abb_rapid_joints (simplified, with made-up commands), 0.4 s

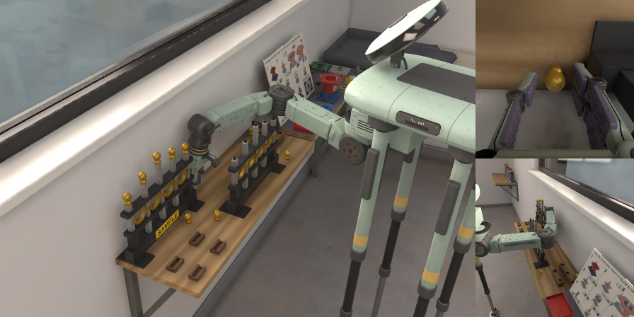R joints 8 96 -87 95 -91 89 -108, 667 354 35, 13 4 -99, -27 96 0, 46. Torso joints 583. Base. Camera -439 1330 1096, 57 -62 -55, -74 -68 0
MoveAbsJ [7.7,96.4,-87.5,95.1,-91.0,89.5,-108.0], v10, fine, tool0;
g_MoveTo 45.6;
Set_torso [582.6];
Set_base [0.0,0.0,0.0];

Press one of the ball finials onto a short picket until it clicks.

MoveAbsJ [7.7,96.3,-87.5,95.2,-91.0,89.4,-108.0], v10, fine, tool0;
g_MoveTo 5.5;
